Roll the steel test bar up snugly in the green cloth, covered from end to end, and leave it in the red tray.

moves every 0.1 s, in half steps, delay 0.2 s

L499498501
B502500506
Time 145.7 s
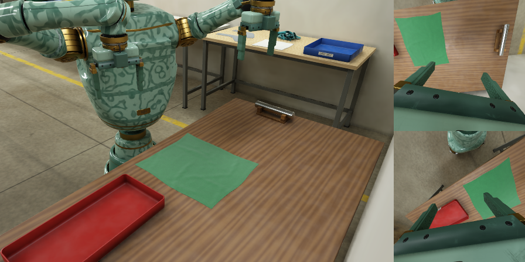C530 R449587447500600501584500555110e377539442 L548567480500600500584500555110e551533549

R499498501 B506501519
B511502536
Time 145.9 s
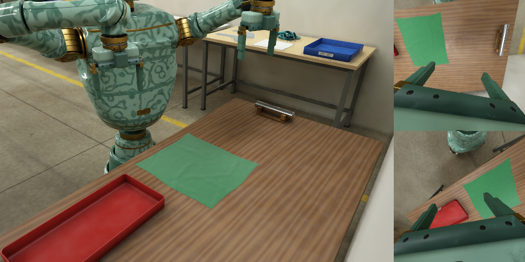C530 R449587447500600501583500555110e377539441 L548567480500600500583500555110e551533549

L506502500 B515502549
B518502555
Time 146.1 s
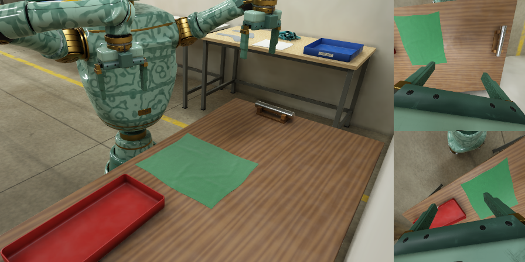C530 R453586446500600501581499558110e381539439 L552566483500600500581500558110e551533551

B517502552
B513502541
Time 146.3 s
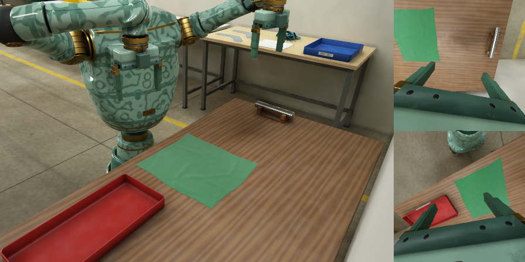C530 R465586446500600501576500564110e391539434 L560567491500600500576500564110e554533557

B508501526
hold
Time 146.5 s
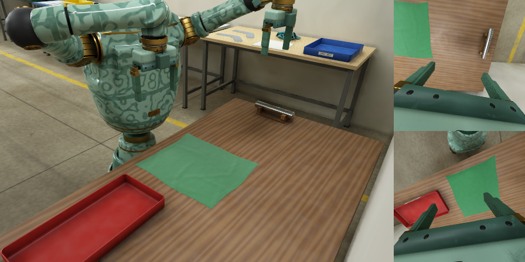C530 R477587446500600501571500570110e404539429 L568567498500600500571500570110e556533565

hold
hold
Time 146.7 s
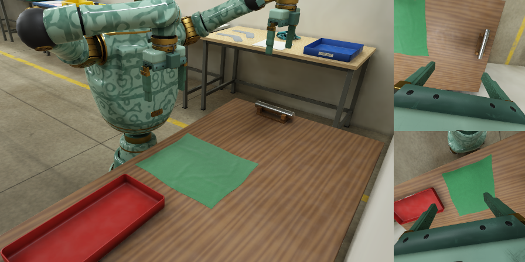C530 R481586447499600501569500572110e411539426 L571567501500600500569500572110e557533569

hold
hold
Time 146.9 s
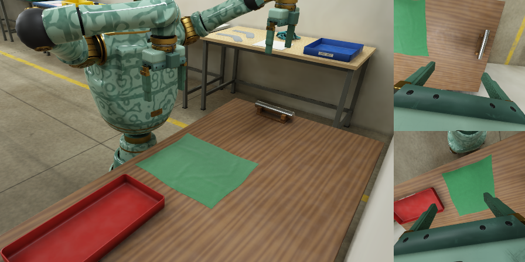C530 R480586447500600501569500572110e412539426 L570566501500600500569500572110e557533569

hold
hold
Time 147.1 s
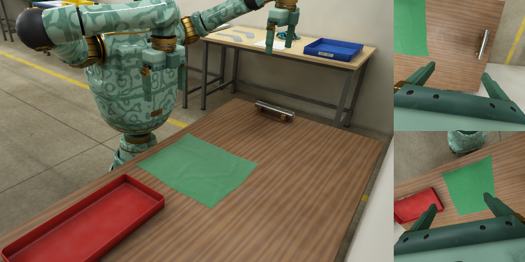C530 R480586447500600501569500572110e412539426 L570567501500600500569500572110e557533569

R485512489500514500493 L500518521500500500496
R472524477500528500486 L503538546500500500491
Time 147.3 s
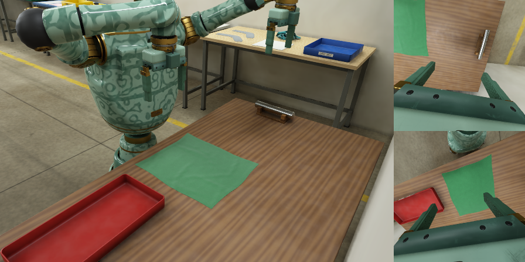C530 R480586447500600501569500572110e412539426 L570567501500600500569500572110e557533569

R465528472500534500500 L503554567
R464528471500536500493 L503562575500500500494
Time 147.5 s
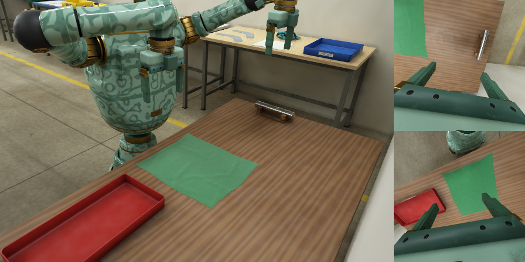C530 R478588445500600501574500567096e410540426 L570570504500600500569500572101e558534571

R462530469500536500500 L504568580
R465530470500536500493 L504570582500500500494
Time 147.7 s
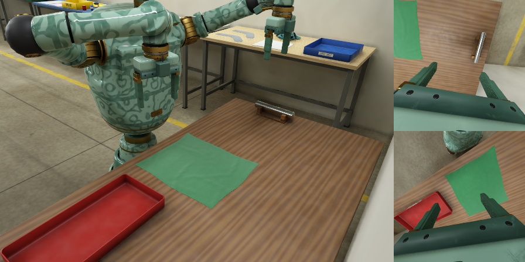C530 R475591442500600501582499557089e406542425 L571576511500600500569500572095e561537579

R465530470499536501500 L504570582
R464530471499536501493 L505568581501500501495
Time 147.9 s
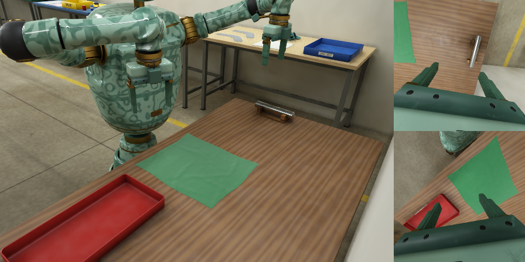C530 R471595438500600501589499545082e401545424 L571583520500600500569500572089e563543588

R464528471500536500500 L504568580
R465528470500536500492 L502566578501500501496
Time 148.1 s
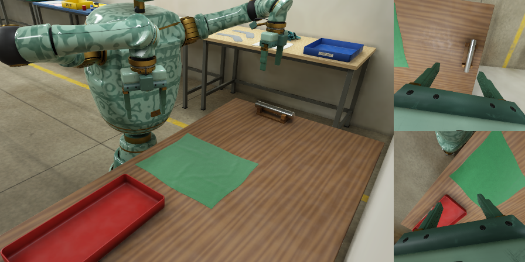C530 R467598435500600501595500532075e397548423 L572591529501600499569500572084e564548598

R466528471500534500500 L502554565
R469524474500530500500 L503540548
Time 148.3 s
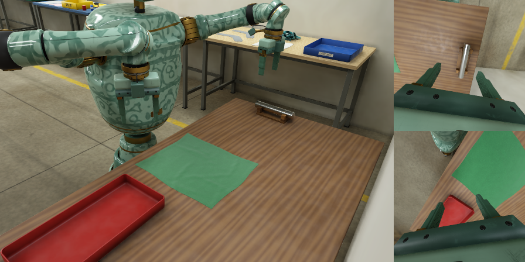C530 R463601432500600501598500519067e392551423 L572599537500600500569500572080e564554606

R478516482499520501500 L501524528
R489508491499510501500 L501512513
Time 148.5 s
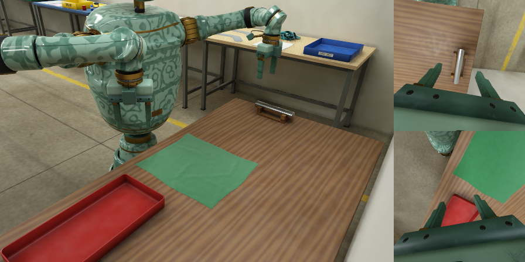C530 R459604429500600501600500506067e388553423 L573604544500600500569500572080e562558614

L501504504500500500500
R500500500
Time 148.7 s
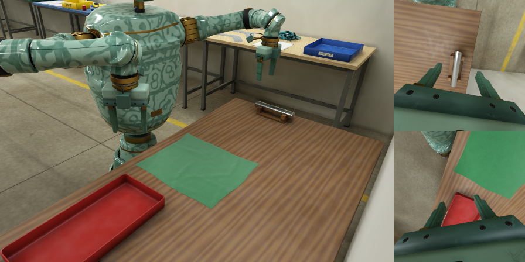C530 R457606427500600501600500500067e386555424 L573606546500600500569500572080e561560617

L499498501
hold
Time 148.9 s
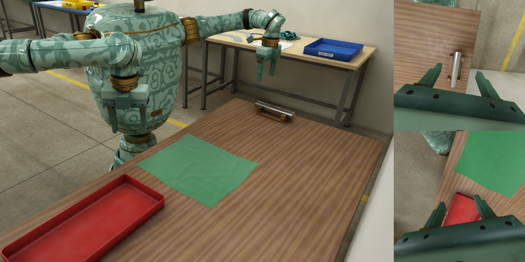C530 R457606427500600500600500499067e385555424 L573607547500600500569500572080e561561617

hold
hold
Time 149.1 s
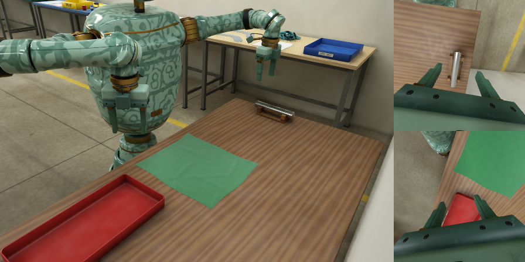C530 R457606427500600500600500499067e385555424 L573607547500600500569500572080e560561617

L511522488500498500497
L521546476500496500493
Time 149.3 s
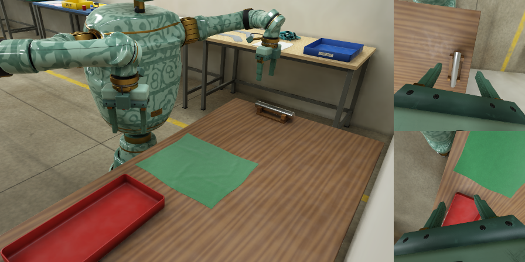C530 R457606427500600500600500499067e385555424 L573607547500600500569500572080e560561617

L532566464500494500500
L538576458499494499495
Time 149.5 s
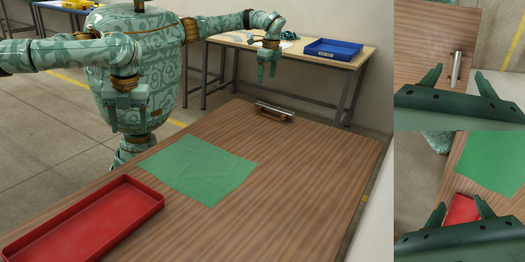C530 R457606427500600500600500499067e385555424 L574610545500600500569500573073e561561616

L536582463499494499500
L530584468499494499494
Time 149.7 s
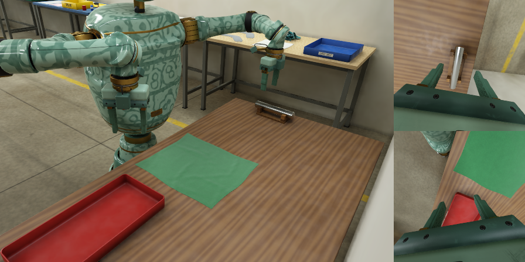C530 R457606427500600500600500499067e385555424 L578618541500600501567500574068e563563613

L518576478
L509562489499498499488
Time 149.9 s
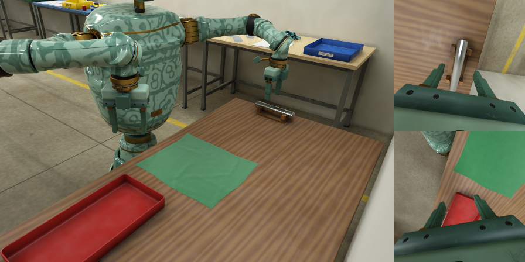C530 R457606427500600500600500499067e385555424 L582627537500600501565500576062e565565608

L503540497
L500522500
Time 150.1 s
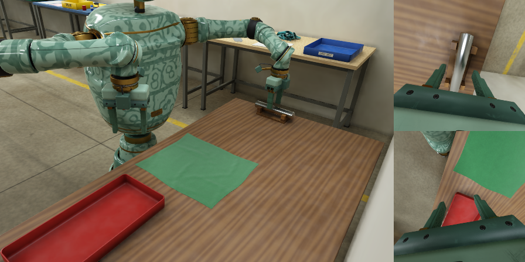C530 R458606427500600500600500499067e385555424 L583635535500600501565500576050e566568604

hold
hold
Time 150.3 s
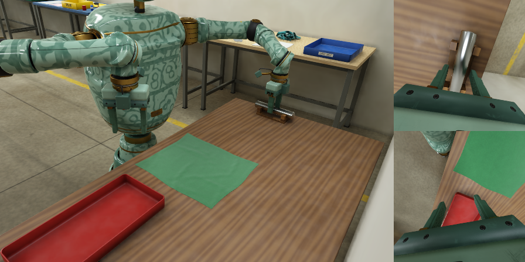C530 R458606427500600500600500499067e385555424 L584638535500600501564500577050e566570603

hold
L500500500500500500460
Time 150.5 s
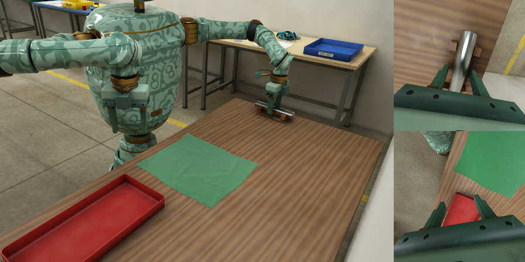C530 R457606427500600500600500499067e385555424 L584639535500600500564500577050e566571603

L500500500500500500460
L499500501500500500465
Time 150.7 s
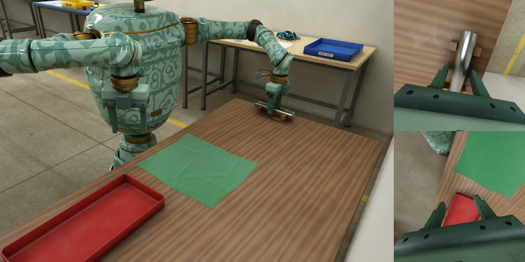C530 R457606427500600500600500499067e385555424 L584639535500600500564500577049e566571604

hold
hold
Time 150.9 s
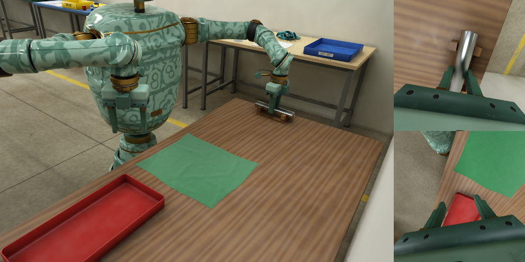C530 R457606427500600500600500499067e385555424 L584639535500600500564500577030e566571603

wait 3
R490506495500508500497 L499472501
R484512488500514500493 L496446498500502500500
R480514486499518499500 L480432480499510499500
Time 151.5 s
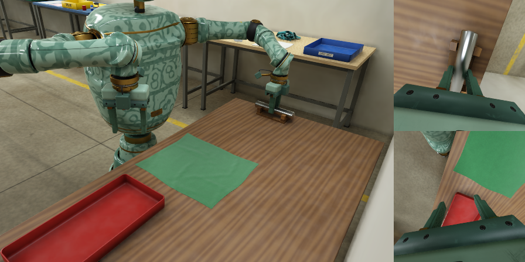C530 R457606427500600500600500499067e385555424 L584639535500600500564500577030e566571603

R478514485499518499497 L458434462499518499500
R481514485500518500500 L441456445499528499500
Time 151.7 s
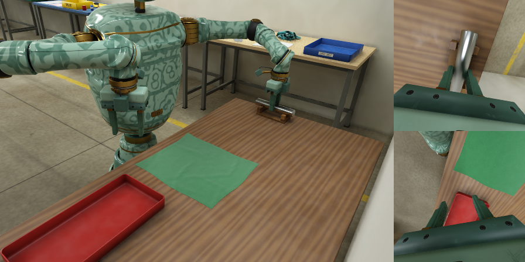C530 R456608426499600500600501494060e384556424 L584635535500600501565500576030e566569604

R481514485500518500496 L432480435500534500500
R481516485500518500500 L425494430500538500500
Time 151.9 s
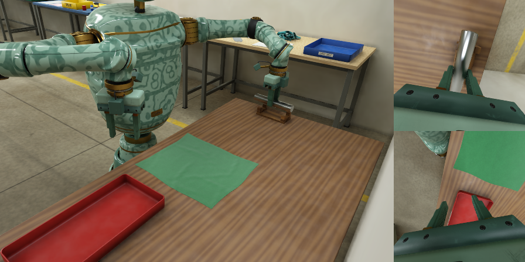C530 R454609424500600500599500487057e382557424 L580629532500600500569500572030e566567602

R480514486500518500497 L425494433499536501500
R480514486500518500500 L423494432497536500500
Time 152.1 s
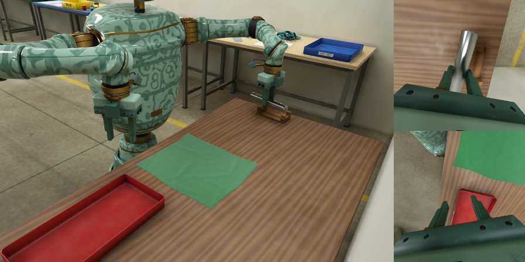C530 R452611422500600500598500480053e380558425 L572627525500600501578499563030e567566596

R480514486500518500496 L425494433499536499500
R481514485500518500500 L423496432500538500500
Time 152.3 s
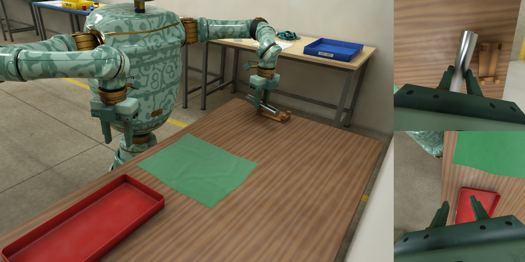C530 R450612421500600500596500474050e378560425 L564627517500600501586500551030e568566589

R481514485500518500497 L425494433500536500500
R481514488499518499500 L425494433499536501500
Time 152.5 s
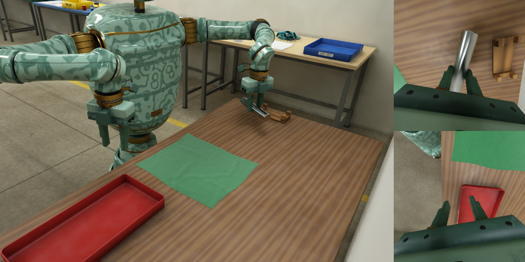C530 R448614419500600500595500467046e376561426 L556628510500600500592500539030e568566581

R481514488499518499496 L425494433497536500500
R481514485500516500500 L426494435499536499500
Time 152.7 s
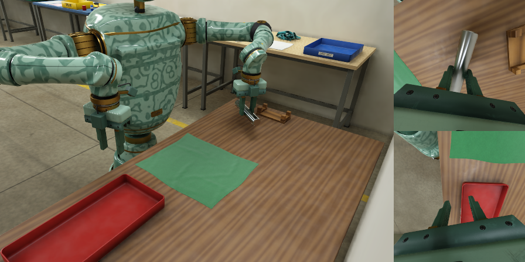C530 R446616417500600501592501461043e375562426 L548628503500600501597500526030e567567572

R481514485500516500497 L428496433500536500500
R482514486500518500500 L426496432499536501500
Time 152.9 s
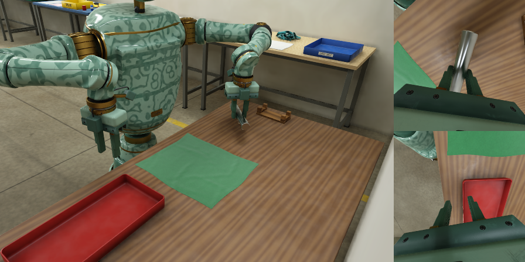C530 R445617416500600500589500455039e373563427 L540628495500600500599500512030e565567563

R481514488500518500496 L426494435497536500500
R481514488500518500500 L426492435499536499500
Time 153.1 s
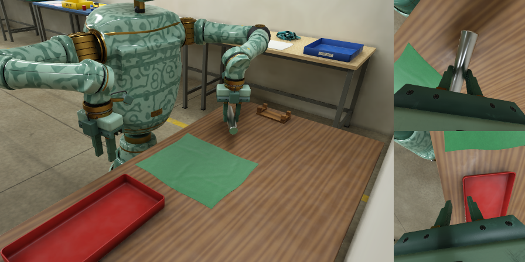C530 R443619414500600500586500450036e371564428 L532628488500600501600500499030e562568553

R482512486499516501500 L425494433500536500500
R488506492497510500500 L426496432499536501500
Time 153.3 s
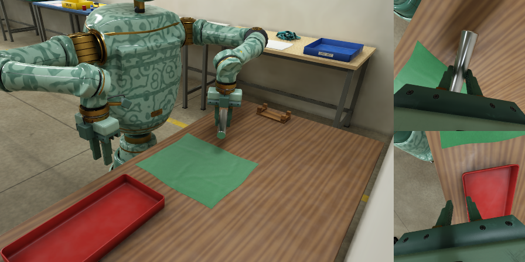C530 R441621412500600500583500444032e370565428 L525629481500600500599500485030e557568545

R496502498499504499500 L428496433497536500500
L426494435497536500500
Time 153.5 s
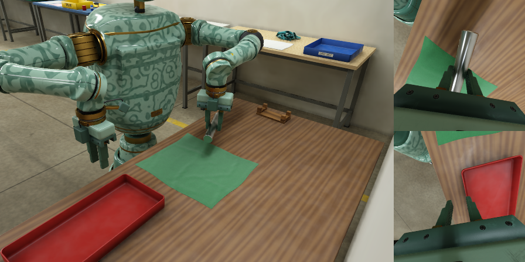C530 R439622411500600500579501438032e369565429 L516629473500600501596500471030e551569536

L427494436497534500500
R499498501 L441494445497528500500
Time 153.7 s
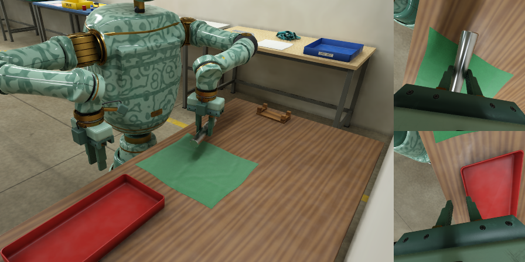C530 R438623410500600500578500437032e368566429 L509629466500600501591500458030e544571528

L456492459497522500500
L473492476500514500500
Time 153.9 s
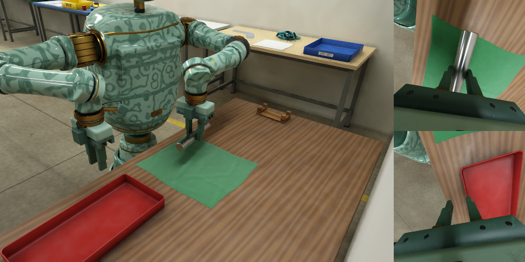C530 R438623410500600500578500437032e368566429 L501630459500600501585500447030e536572521

L488494489500506500500
hold
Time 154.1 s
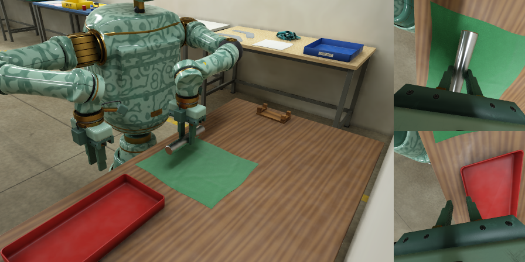C530 R438623410500600500578500437032e368566429 L495629454500600500580500440030e530573517

hold
L501492501
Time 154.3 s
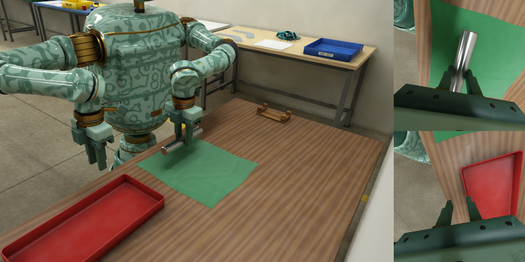C530 R438623410500600500578500437032e368566429 L494630452500600501578500437030e528573516

hold
hold
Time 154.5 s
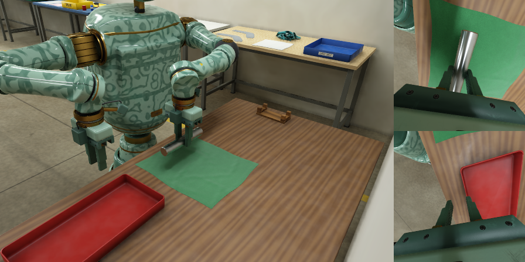C530 R438623410500600500578500437032e368566429 L494630452500600500578500437030e528573516

hold
R500496503 L500492503
hold
L500492503
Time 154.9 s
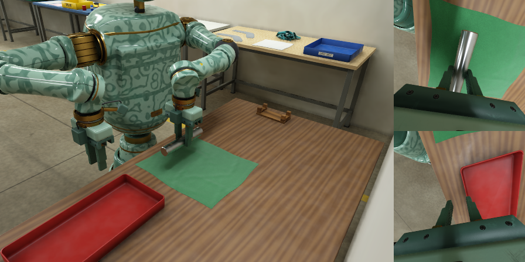C530 R438623410500600500578500437032e368566429 L494630452500600500578500437030e528573516

R500498503
hold
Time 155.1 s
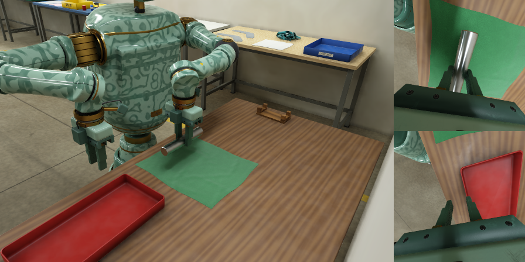C530 R438622410500600500578500437032e368565429 L494629453500600500578500437030e528573516

hold
L501518504
L502540509
L502548509
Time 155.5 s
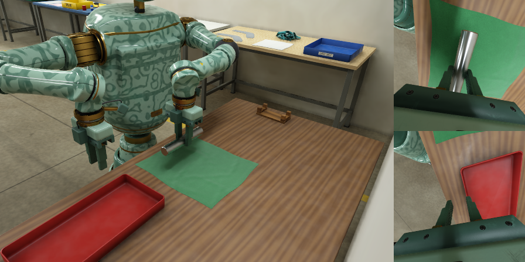C530 R439622410500600500578500437032e368565429 L494629453500600500578500437030e528573516

L502540506
L501532504
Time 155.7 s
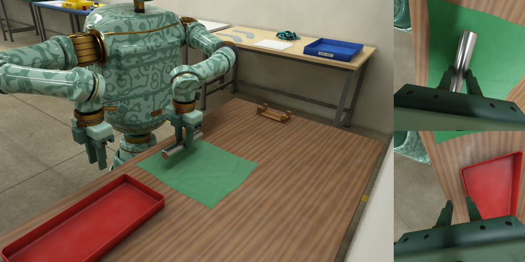C530 R438622411500600500578500437032e368565429 L494635453500600500578500438030e528576517

L500520503
L499508501
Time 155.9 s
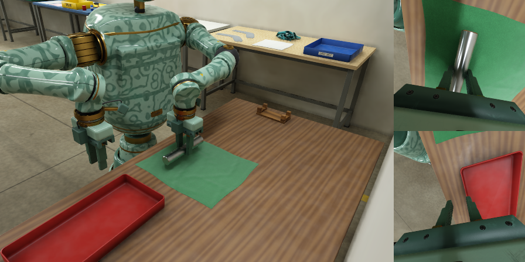C530 R439622410500600500578500437032e368565429 L495640454500600500578500437030e529580517

hold
hold
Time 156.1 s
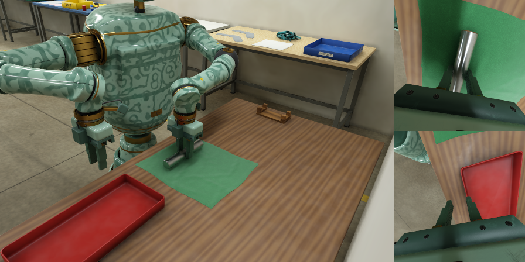C530 R439622410500600500578500437032e368565429 L495643454500600500578500438030e528582517

L499496501500500500516
L497490503
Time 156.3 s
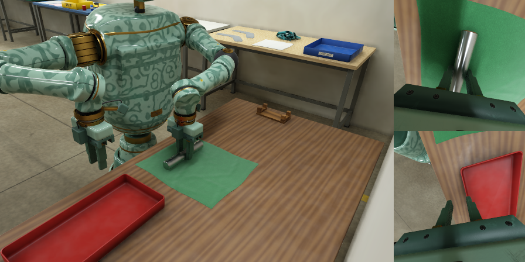C530 R438622411500600500578500437032e368565429 L495643454500600500578500438030e528582517

L498470504
R501500504 L501452507
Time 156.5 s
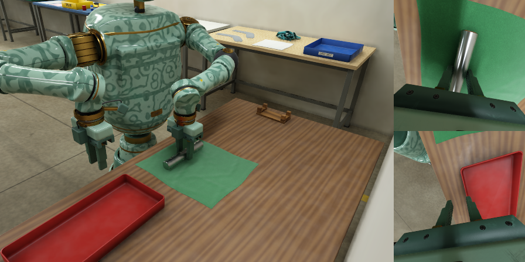C530 R438622411500600500578500437032e368565429 L495643454500600500578500438046e528582517

R511506522 L500450530
R524516545 L499460559500500500494
